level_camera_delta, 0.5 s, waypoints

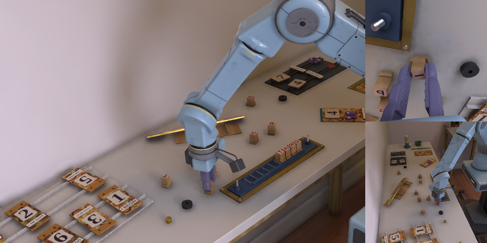R -24 757 1005, 0 100 0, -43 0 -90, 21. Camera 788, -5 50 86, 99 11 0

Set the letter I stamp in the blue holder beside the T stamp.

R500498500500501500479
